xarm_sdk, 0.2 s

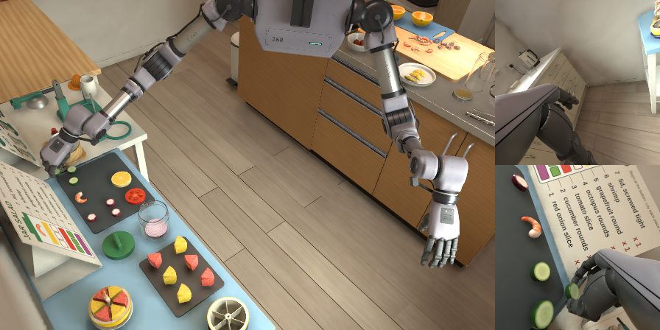R 405 -781 44, -5 -39 -92, 96 -28 6, 13, tips 14 27 124, 22 67 125, 5 44 70, -11 40 62, -27 38 56. L 593 425 175, 0 0 -100, -100 0 0, 96, tips 15 12 123, 26 -105 124, 5 -106 125, -16 -106 122, -40 -102 103. Base. Camera 1335 -2 1144, -70 -8 -71, -15 99 4
right.set_servo_cartesian([405.3, -780.7, 43.7, 176.2, 22.7, 72.4])
right.set_gripper_position(119)
right.move_thumb(14.1, 26.9, 123.9)
right.move_index(22.2, 66.9, 125.3)
right.move_middle(5.0, 43.8, 70.4)
right.move_ring(-11.4, 40.1, 62.2)
right.move_little(-27.1, 37.6, 56.3)
left.set_servo_cartesian([592.5, 424.6, 174.8, 180.0, 0.0, -90.0])
left.set_gripper_position(850)
left.move_thumb(15.0, 12.0, 123.1)
left.move_index(25.9, -105.4, 124.4)
left.move_middle(5.0, -106.2, 125.3)
left.move_ring(-16.1, -106.3, 121.7)
left.move_little(-39.7, -102.0, 103.2)
base.move(0.0, 0.0, 0.0)

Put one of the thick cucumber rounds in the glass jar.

right.set_servo_cartesian([417.0, -750.2, 68.7, 176.2, 22.7, 68.9])
right.set_gripper_position(0)
right.move_thumb(16.0, 37.9, 121.9)
right.move_index(21.3, 56.5, 122.6)
right.move_middle(5.0, 43.8, 67.4)
right.move_ring(-11.4, 40.2, 59.3)
right.move_little(-27.1, 37.6, 54.3)
base.move(-0.1, -0.1, 0.0)
